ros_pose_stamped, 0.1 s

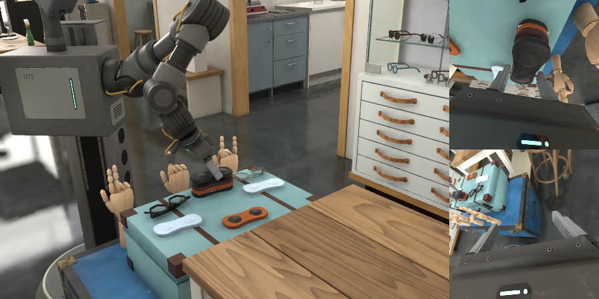R 496 -69 311, 25 74 -62, 83 -49 -25, 110. L 255 539 236, -28 38 -88, -80 -60 0, 55. Camera 1413 793 789, -91 -17 -38, -16 99 -5
right_pose: {position: {x: 0.4965, y: -0.0693, z: 0.3111}, orientation: {x: -0.806, y: -0.399, z: -0.309, w: 0.309}}
right_gripper: {position: 0.1100}
left_pose: {position: {x: 0.2546, y: 0.5387, z: 0.2362}, orientation: {x: -0.868, y: 0.433, z: 0.218, w: 0.111}}
left_gripper: {position: 0.0550}

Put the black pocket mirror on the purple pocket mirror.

right_pose: {position: {x: 0.4965, y: -0.0694, z: 0.3111}, orientation: {x: -0.806, y: -0.399, z: -0.309, w: 0.309}}
left_pose: {position: {x: 0.2561, y: 0.5390, z: 0.2311}, orientation: {x: -0.868, y: 0.433, z: 0.218, w: 0.111}}
left_gripper: {position: 0.0337}
